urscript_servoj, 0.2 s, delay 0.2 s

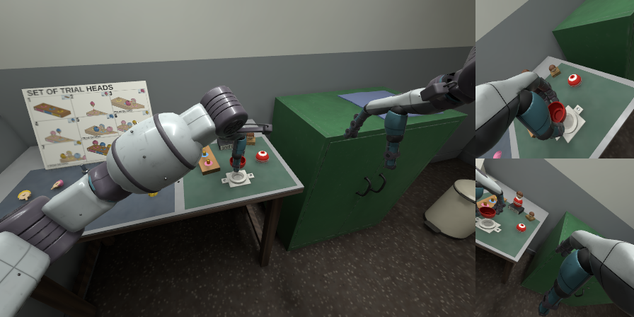R joints 51 111 -13 128 84 -50 42, 593 -441 199, 0 0 -100, 100 0 0, 119, tips 21 -14 152, 30 130 154, 6 130 155. L joints 101 18 -62 107 39 -95 54, 742 -111 87, 0 1 -100, -96 27 0, 47, tips 22 -23 153, 33 -91 154, 9 -90 154. Torso joints 292. Base. Camera 260 -17 474, 78 -15 -61, -19 -98 0
servoj([0.8875, 1.9418, -0.2270, 2.2396, 1.4642, -0.8703, 0.7383]) # right
rq_move(0) # right
set_thumb([0.021, -0.014, 0.152]) # right
set_index([0.030, 0.130, 0.154]) # right
set_middle([0.006, 0.130, 0.155]) # right
servoj([1.7576, 0.3213, -1.0841, 1.8730, 0.6730, -1.6575, 0.9502]) # left
rq_move(153) # left
set_thumb([0.022, -0.023, 0.153]) # left
set_index([0.033, -0.091, 0.154]) # left
set_middle([0.009, -0.090, 0.154]) # left
set_torso([0.292])
set_base([0.000, 0.000, 0.0000])

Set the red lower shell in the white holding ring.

servoj([0.8887, 1.9420, -0.2280, 2.2396, 1.4651, -0.8700, 0.7378]) # right
servoj([1.7232, 0.3294, -1.1075, 1.8709, 0.6377, -1.6192, 0.9579]) # left
rq_move(185) # left
set_thumb([0.022, -0.032, 0.152]) # left
set_index([0.033, -0.087, 0.154]) # left
set_middle([0.009, -0.086, 0.153]) # left
